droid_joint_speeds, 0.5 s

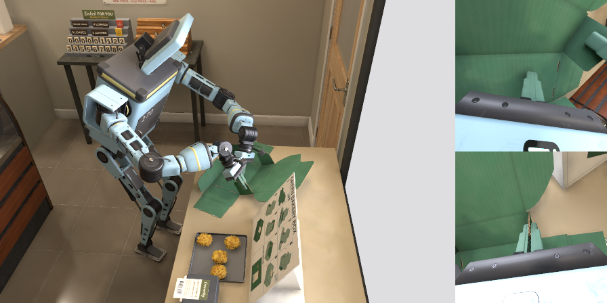R joints 96 28 -78 85 44 -74 63, 658 -152 65, 52 -2 -85, -6 -100 -1, 3. L joints 88 9 -69 63 80 -63 30, 596 -49 16, 6 -55 -83, -24 -81 53, 0. Torso joints 405. Base. Camera 1144 -1343 1259, -34 71 -61, 91 41 -2

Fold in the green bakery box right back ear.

[-0.09, 0.12, 0.00, 0.33, -0.06, -0.11, 0.17, 1.00, 0.00, 0.00, 0.00, -0.01, 0.00, 0.00, -0.01, 1.00, 0.000, 0.000, 0.000, 0.000]
